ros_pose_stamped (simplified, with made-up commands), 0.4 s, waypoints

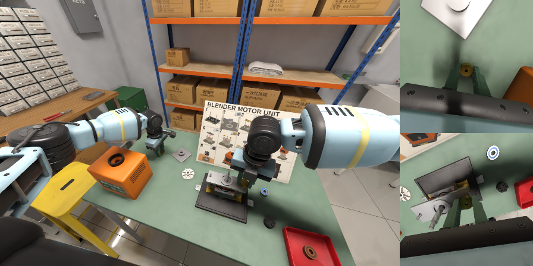R 448 -83 933, -1 0 -100, -23 -97 0, 24. L 607 312 817, -1 0 -100, -99 15 1, 26. Base. Head 12 40. Camera 187 17 1344, 75 15 -64, 20 -98 0
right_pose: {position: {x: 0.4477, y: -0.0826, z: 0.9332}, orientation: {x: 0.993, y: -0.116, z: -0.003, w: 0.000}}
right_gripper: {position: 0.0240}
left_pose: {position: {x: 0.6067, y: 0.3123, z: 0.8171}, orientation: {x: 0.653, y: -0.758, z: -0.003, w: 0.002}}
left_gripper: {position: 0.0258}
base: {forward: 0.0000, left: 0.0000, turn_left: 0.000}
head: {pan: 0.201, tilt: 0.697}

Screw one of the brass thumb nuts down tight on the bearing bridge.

right_pose: {position: {x: 0.4486, y: -0.0825, z: 0.9313}, orientation: {x: 0.848, y: -0.530, z: 0.000, w: 0.004}}
right_gripper: {position: 0.0000}
left_pose: {position: {x: 0.6071, y: 0.3123, z: 0.8162}, orientation: {x: 0.653, y: -0.757, z: -0.003, w: 0.002}}
left_gripper: {position: 0.0000}
base: {forward: -0.0002, left: -0.0001, turn_left: 0.000}
